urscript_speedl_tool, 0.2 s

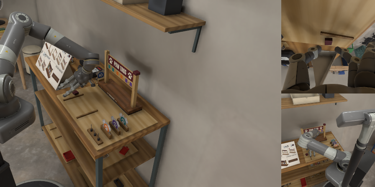R -327 854 1263, -39 88 27, -66 -6 -75, 42, tips 0 -34 176, 30 122 159, 0 32 178, -30 125 157. Base. Camera 937, 6 57 82, 99 -10 0

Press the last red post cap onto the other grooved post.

speedl(in_tool([-0.001, 0.003, 0.048, 0.00, 0.00, 0.00]), a=5)
rq_move(184)
set_thumb([0.000, 0.000, 0.000])
set_index([0.000, 0.000, 0.000])
set_middle([0.000, 0.000, 0.000])
set_ring([0.000, 0.000, 0.000])
set_base([0.000, 0.000, 0.00])
